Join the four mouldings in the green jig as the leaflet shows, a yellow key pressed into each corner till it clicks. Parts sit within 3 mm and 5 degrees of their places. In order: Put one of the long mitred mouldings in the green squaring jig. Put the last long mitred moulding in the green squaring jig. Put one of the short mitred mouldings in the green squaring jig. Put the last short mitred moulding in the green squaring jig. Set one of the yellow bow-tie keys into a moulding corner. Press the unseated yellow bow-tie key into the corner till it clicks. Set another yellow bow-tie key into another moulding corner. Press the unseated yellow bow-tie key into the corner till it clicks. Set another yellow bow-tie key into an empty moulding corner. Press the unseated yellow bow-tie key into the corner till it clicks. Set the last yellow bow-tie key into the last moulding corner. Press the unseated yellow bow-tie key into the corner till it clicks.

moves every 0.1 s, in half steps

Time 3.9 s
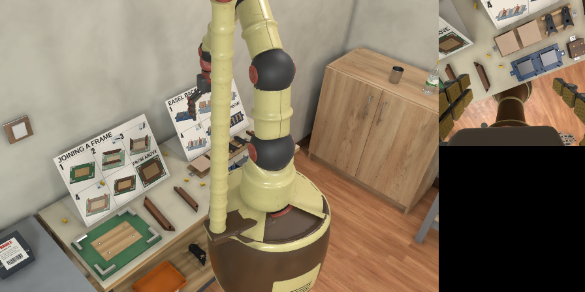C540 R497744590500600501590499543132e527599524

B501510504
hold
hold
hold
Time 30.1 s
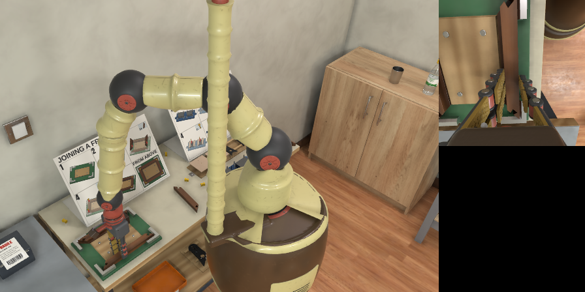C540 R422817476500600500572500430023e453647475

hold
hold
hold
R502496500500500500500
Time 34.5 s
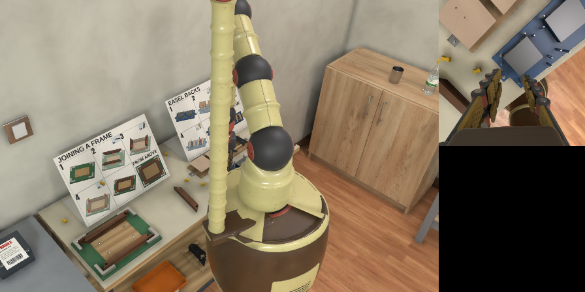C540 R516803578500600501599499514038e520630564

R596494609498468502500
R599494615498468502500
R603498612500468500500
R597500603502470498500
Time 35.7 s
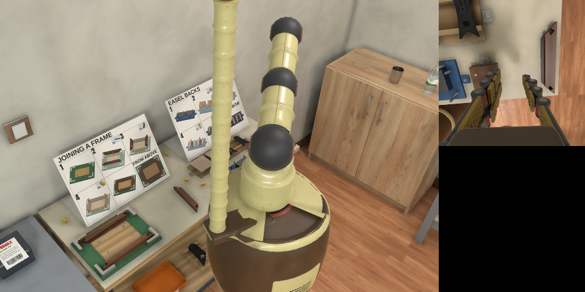C540 R574803643499600499573501568038e563653576

R575518580504492499500
R555532559504496499500
R530540533504498497500
R510534512
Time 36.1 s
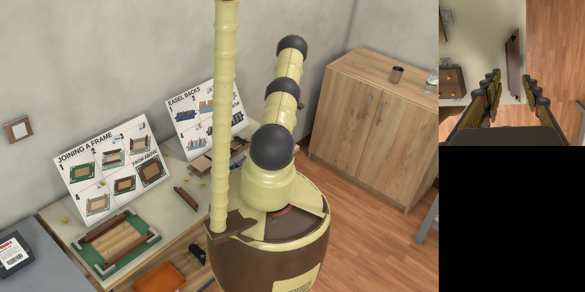C540 R586809657499600499570501571038e570670579

R500516500e493566481
R497502496e492554479
Re492550479
R500498498500500500500
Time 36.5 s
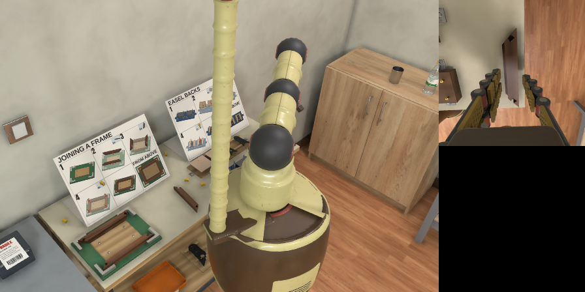C540 R586811657500600500570500571038e570671580

Re494554479
Re494550479
hold
hold
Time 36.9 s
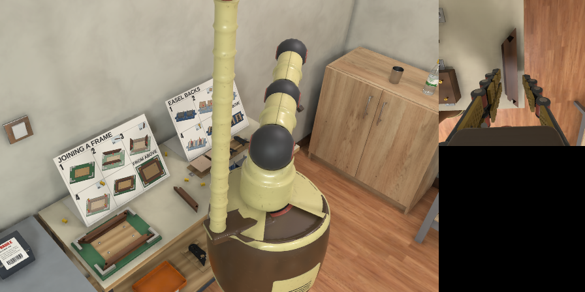C540 R587811657500600500570500571038e570672580

R501516496
R501534496
R501542496
R502530500
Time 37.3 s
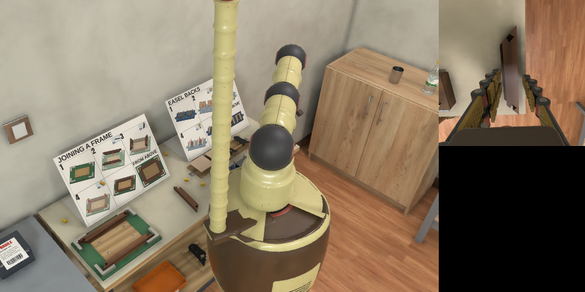C540 R587818657500600500570501571038e570678580

R500514498
hold
R499494496
hold
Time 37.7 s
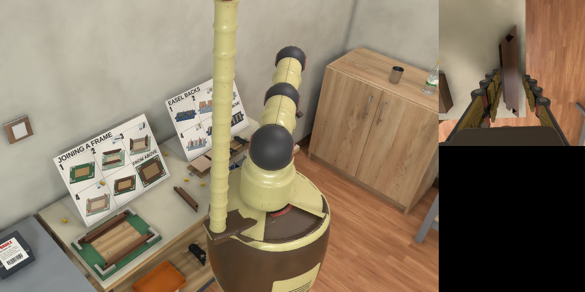C540 R587820657500600500570500571038e570679581

hold
hold
R497496496
R495494495
hold
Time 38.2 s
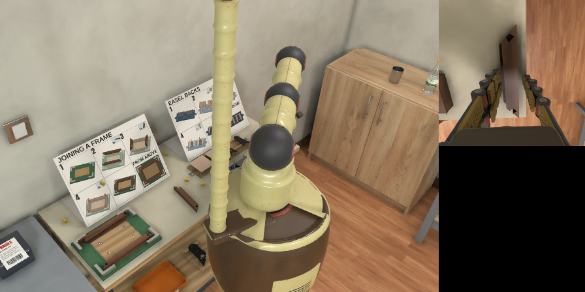C540 R587820657500600500570500571038e570679581

hold
hold
R500496498500500500477
hold
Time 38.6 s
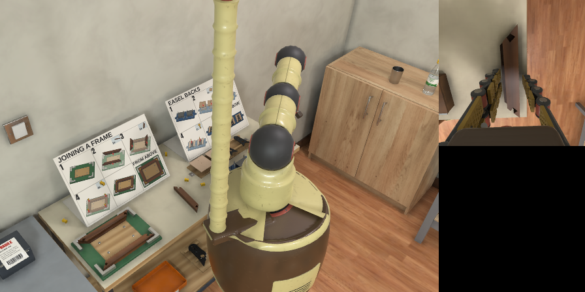C540 R587820657500600500570500571038e570679581

R499496496
R499496496
hold
hold
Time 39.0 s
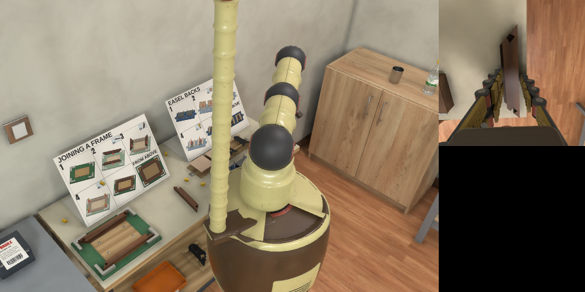C540 R587820657500600500570500571026e570679581

hold
hold
hold
hold
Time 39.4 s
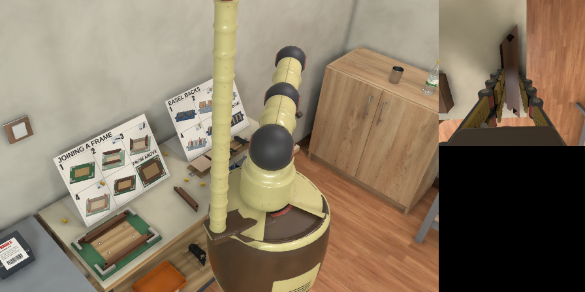C540 R587820657500600500570500571023e570679581

R499492496
R499476496
R497452496
R493424493
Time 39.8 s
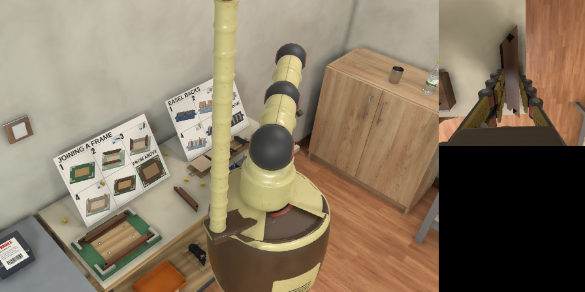C540 R587816657500600500570500571023e570675580

R482408481
R453420453
R422446424
R400476404
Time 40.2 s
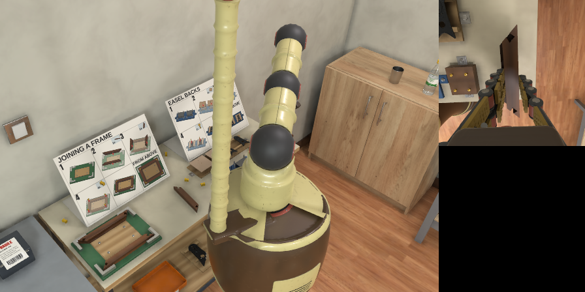C540 R578802648500600501570499571023e565655577

R396486403
R395496401
R398496402
R397498400
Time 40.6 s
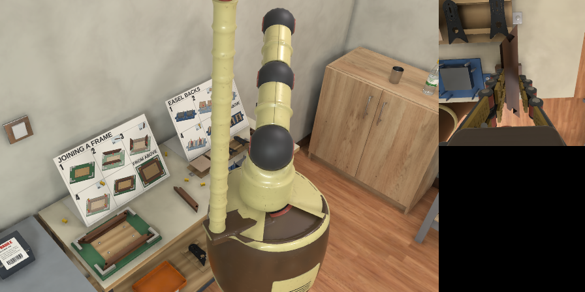C540 R557800629500600501570499571023e553642573

R397496400
R397496400
R395496401
R395496401
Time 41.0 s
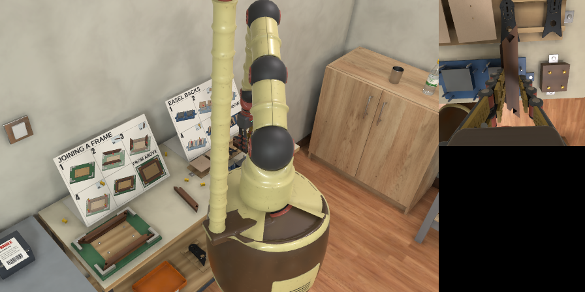C540 R536800609500600501570499571023e539634569

R397496400
R398496402
R398498402
R398498402
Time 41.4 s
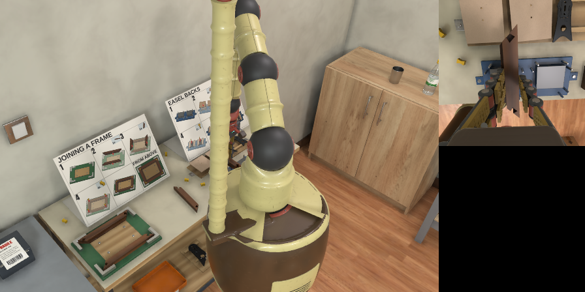C540 R515800589500600500570500571023e522630563

R398498402
R398496402
R398496402
R398496404500498500500
